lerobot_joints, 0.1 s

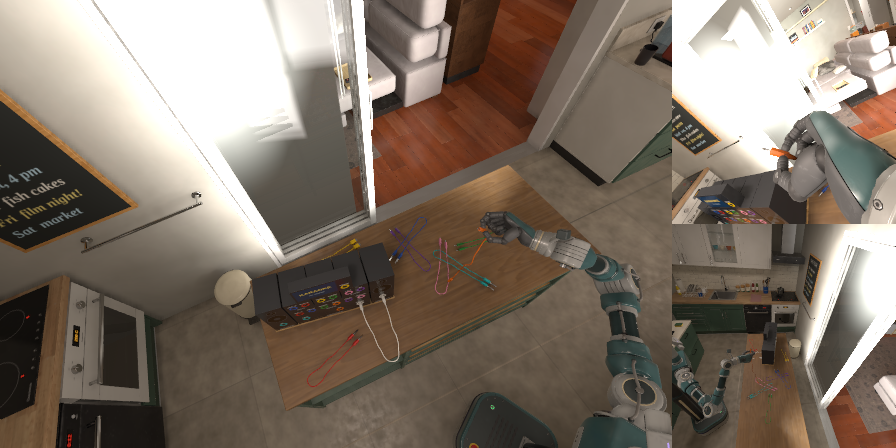R joints 69 73 -26 112 -122 62 -74, 574 -320 1377, 76 59 -28, 64 -76 11, 1, tips 17 34 106, 19 55 108, 6 45 63, -10 43 56, -22 42 51. Torso joints 708. Base. Camera 549 236 2213, 41 -35 -84, -79 -59 -14
{"j1.pos": 68.5, "j2.pos": 73.3, "j3.pos": -25.5, "j4.pos": 111.7, "j5.pos": -122.0, "j6.pos": 62.5, "j7.pos": -74.2, "grip.pos": 1, "thumb_x.pos": 17.2, "thumb_y.pos": 34.5, "thumb_z.pos": 106.3, "index_x.pos": 18.7, "index_y.pos": 55.5, "index_z.pos": 108.3, "middle_x.pos": 6.2, "middle_y.pos": 44.6, "middle_z.pos": 62.7, "ring_x.pos": -10.1, "ring_y.pos": 42.8, "ring_z.pos": 55.6, "little_x.pos": -21.8, "little_y.pos": 41.6, "little_z.pos": 50.9, "t1.pos": 708.4, "forward.pos": 0.0, "left.pos": 0.0, "turn_left.pos": 0.0}

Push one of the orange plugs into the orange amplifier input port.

{"j1.pos": 77.5, "j2.pos": 67.6, "j3.pos": -25.6, "j4.pos": 106.6, "j5.pos": -125.6, "j6.pos": 69.4, "j7.pos": -73.5, "grip.pos": 0, "thumb_x.pos": 18.2, "thumb_y.pos": 41.5, "thumb_z.pos": 103.3, "index_x.pos": 19.7, "index_y.pos": 48.5, "index_z.pos": 104.3, "middle_x.pos": 6.2, "middle_y.pos": 44.5, "middle_z.pos": 62.6, "ring_x.pos": -10.7, "ring_y.pos": 42.2, "ring_z.pos": 55.9, "little_x.pos": -21.1, "little_y.pos": 40.7, "little_z.pos": 51.8, "t1.pos": 708.4, "forward.pos": 0.1, "left.pos": 0.1, "turn_left.pos": 0.0}
